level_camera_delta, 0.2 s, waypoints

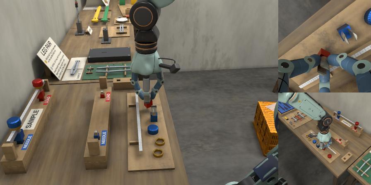R 12 422 700, 0 100 0, -90 0 -44, 13, tips 0 -15 146, 12 7 147, -12 7 147. Camera 477, -2 50 86, 100 3 0

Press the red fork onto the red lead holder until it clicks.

R480469503500479499487t500504499i493497497m506497497
